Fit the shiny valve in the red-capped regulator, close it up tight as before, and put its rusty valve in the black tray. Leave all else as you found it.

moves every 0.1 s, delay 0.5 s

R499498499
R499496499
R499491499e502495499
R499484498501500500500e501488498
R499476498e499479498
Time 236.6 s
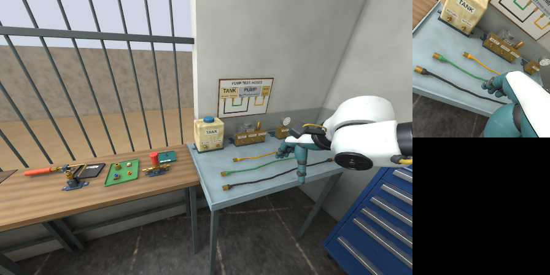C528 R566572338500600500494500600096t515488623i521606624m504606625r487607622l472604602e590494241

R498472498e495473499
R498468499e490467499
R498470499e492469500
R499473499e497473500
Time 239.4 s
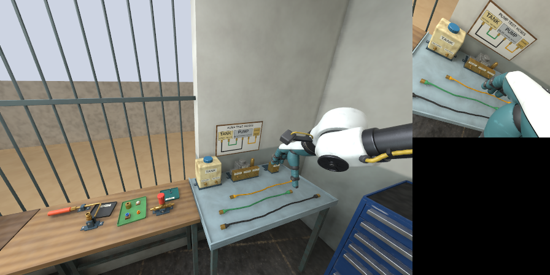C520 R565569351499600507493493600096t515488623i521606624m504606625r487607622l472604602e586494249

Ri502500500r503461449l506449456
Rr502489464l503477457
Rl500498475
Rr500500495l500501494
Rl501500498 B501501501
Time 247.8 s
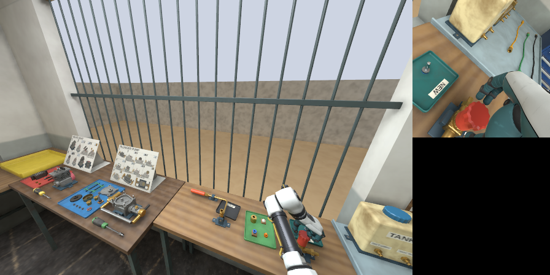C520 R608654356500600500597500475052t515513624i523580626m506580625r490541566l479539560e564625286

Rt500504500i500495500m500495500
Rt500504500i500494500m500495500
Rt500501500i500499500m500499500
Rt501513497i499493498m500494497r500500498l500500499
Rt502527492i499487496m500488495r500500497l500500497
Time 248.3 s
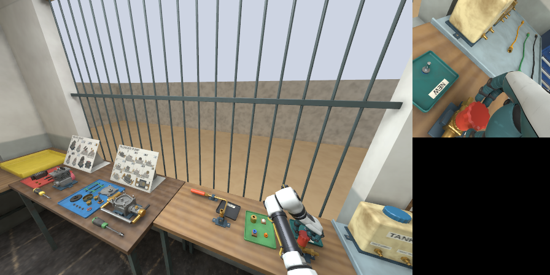C520 R608654356500600500597500475042t515518624i523575626m506575625r490541566l479539560e564625286

Rt503535488i498482495m500483494
R499498499500488500500r500500497l501500497
R500497499500466500500t503534488i498482495m499482494r500500497l501501497
R500497499501447500500
R500497500501438500500i498481495m500484494r500500497l500500498
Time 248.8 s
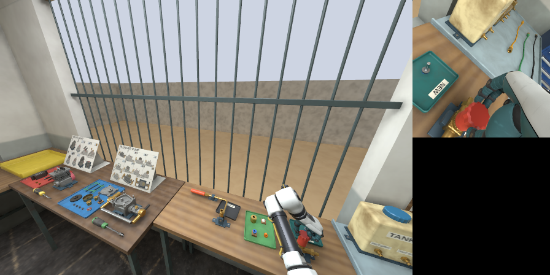C520 R608654356500600500597500475035t515521624i523571625m506571625r490541565l479539559e564625286

R499496501501436500500t495534488m501486495l500500498
R499496501500435500500t494534488r500500497l500500498
R499496500500436499500
R499496499500438500500
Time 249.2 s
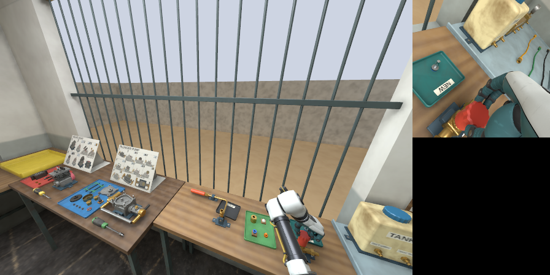C520 R608655356500600499600500501033t521522624i523571625m505569625r490540561l479540555e566628282

R499495499501442500500t497535488m501485494r499501498l500501499
R499495499501446501500
R499495499500450501500
R500495499500452500500
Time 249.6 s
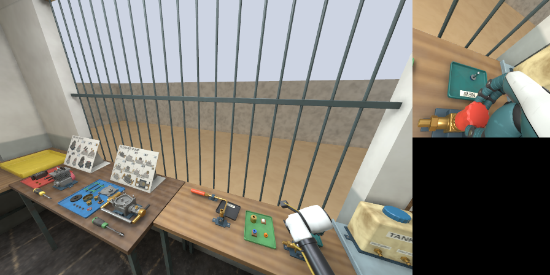C520 R608654356500600499566500575033t518522624i523570625m505569625r490540559l479540553e581631263

R500495499500453500500t501534488i498482495m500482493r500502499l500501499
R501495499500453500500
R501495499500452500500
R501495499500450500500
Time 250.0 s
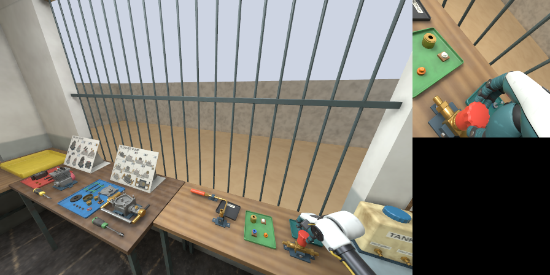C520 R607654356501600500497500600033t515522624i524570625m506570626r490541557l479541552e601618252

R500495499500452500500
R500495500499457500500
R500495500499460500500
R500495499499466500500
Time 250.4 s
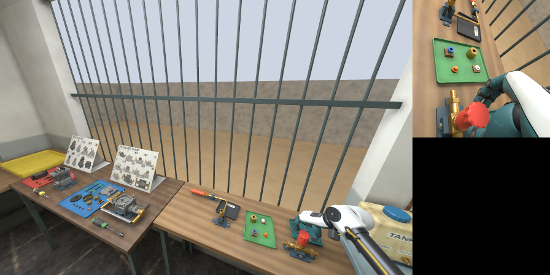C520 R607654356501600500446501584033t514522624i524570625m506571626r490543556l478542551e605611259

R499495499500479500500
hold
hold
hold
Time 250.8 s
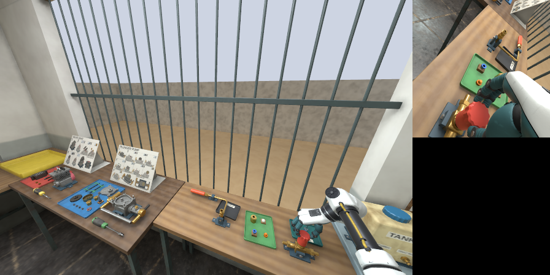C520 R608654356500600500405500532033t515522624i525570626m506571626r490543556l478542551e597609278

R499497499500501499500t501521494i498489497m500489496
R499498499500502499500t500504500i500498500m500498500
R499498499500504499500t500498500i500502500m500502500
R499498499500505500500t500497500i500504500m500504500
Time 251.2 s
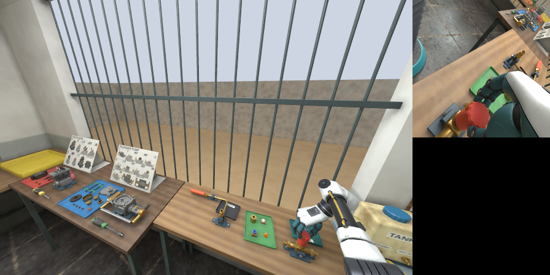C521 R608654356500600500400500508033t515522624i525570626m506571626r490543556l478542551e590602291

R500499499500508500500t500493499i499508499m500507499r500499501l500499501
R500498499500513500500t500492500i499509500m500508500r500499502
R500499498500526499500t500495500i499505500m500504500r500498506l501498505
R499498497500538499500t500499500i499501500r500499504l501499504
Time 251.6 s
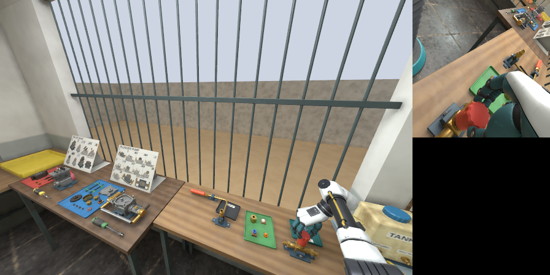C520 R608654356500600500400500509035t515521625i525571626m507571626r490543556l478542551e590602291

R498498496501546500500r500498504l501498504
R498497497501548501500t500502500i500499500r500498503l501498503
R498498498501548501500t500501500i500499500r500499503l501499503
R498498500501547501500
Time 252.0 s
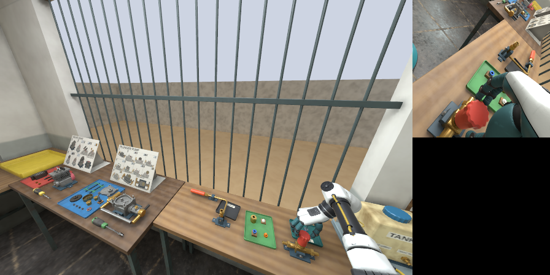C521 R608654356500600500403500523051t515514624i524580625m507579625r490542557l478541552e592605287

R497498500501546500500r500500502
R498498500501547500500r500500502l500501501
R498499500501548500500
R499499500501550500500r500501501
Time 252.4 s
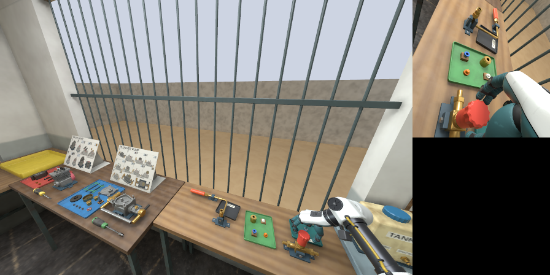C520 R608654356501600499432501573050t515514624i524579625m507579626r490539563l479538557e602611267

R499499500501554500500l500500501
R499499500500557500500
R499499500500560500500
R498499500499560500500
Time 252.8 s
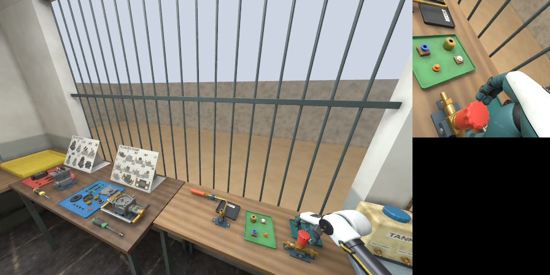C520 R608654356500600500487500599050t515515624i524579625m507579626r490539565l479539559e605614254

R498499500499560499500
R498499500498560500500
R498500499499561500500
R498499499499557500500
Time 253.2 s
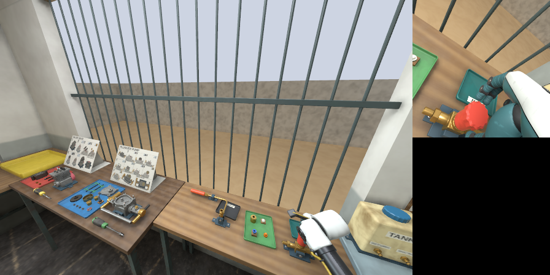C520 R608654356500600501555499583050t515515624i524579625m507579626r490540566l479539560e592626256

R498498499499538499500
R498497499498517499500
hold
hold
